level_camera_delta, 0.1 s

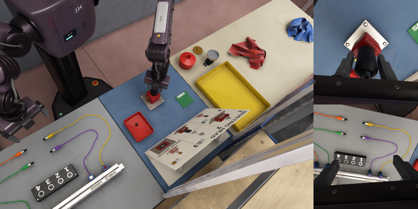R -329 761 255, 0 100 0, 61 0 80, 110. L 117 954 539, 0 100 0, 97 0 -25, 48. Base. Camera 1061, 12 90 43, 99 -13 0

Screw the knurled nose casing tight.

R500500500500500500500 L500501501500441500500 B500500500
